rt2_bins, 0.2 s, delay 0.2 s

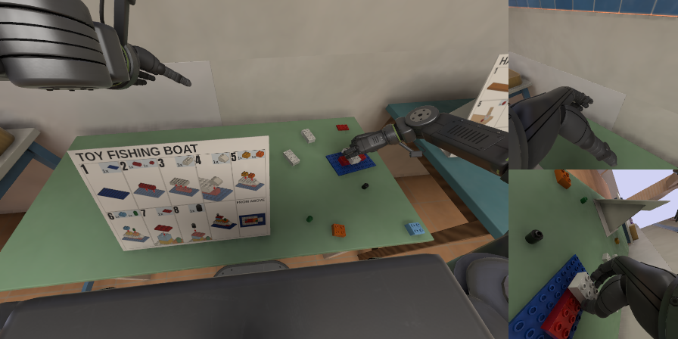R 480 -402 49, 37 8 -93, -19 98 1, 26, tips 11 20 104, 19 58 105, 4 58 105, -9 36 47, -18 35 43. L 477 125 364, 53 -51 -67, -69 -73 1, 81, tips 13 10 103, 18 -89 104, 3 -89 105, -11 -90 102, -24 -88 86. Base. Camera 122 -7 536, 56 -5 -83, -10 -100 0

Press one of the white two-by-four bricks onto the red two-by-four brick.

0 129 127 128 128 128 128 220 128 128 128 128 128 128 128 128 128 128 128 128 128 128 128 128 128 128 128 128 128 0 128 128 128 128 128 128 128 128 128 128 128 128 128 128 128 128 128 128
